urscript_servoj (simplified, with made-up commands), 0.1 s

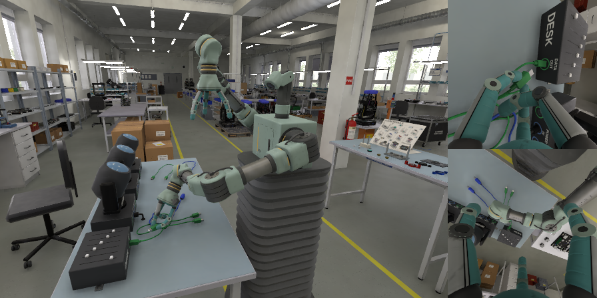R joints 133 2 -85 73 -100 136 119, 379 55 1376, 0 0 -100, 0 100 0, 142, tips 0 -82 147, 71 41 147, -71 41 147. L joints 73 6 -93 81 79 -123 -20, 610 61 922, 51 39 -76, 56 52 64, 22, tips 0 -28 102, 14 -2 149, -14 -4 149. Torso joints 437. Base. Camera 574 932 1505, -27 -92 -29, -96 28 1
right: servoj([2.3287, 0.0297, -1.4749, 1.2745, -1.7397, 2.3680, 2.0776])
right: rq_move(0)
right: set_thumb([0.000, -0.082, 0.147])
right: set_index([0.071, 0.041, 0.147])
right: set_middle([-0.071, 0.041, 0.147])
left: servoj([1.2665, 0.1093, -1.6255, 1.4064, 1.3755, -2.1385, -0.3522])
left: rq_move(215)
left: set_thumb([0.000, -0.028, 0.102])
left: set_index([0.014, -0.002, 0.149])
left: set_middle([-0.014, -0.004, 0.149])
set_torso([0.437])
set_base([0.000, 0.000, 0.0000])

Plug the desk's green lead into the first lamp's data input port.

left: servoj([1.2523, 0.1078, -1.6366, 1.4476, 1.1700, -1.8845, -0.6802])
left: rq_move(242)
left: set_thumb([0.000, -0.029, 0.102])
left: set_index([-0.005, 0.000, 0.141])
left: set_middle([0.005, -0.001, 0.141])
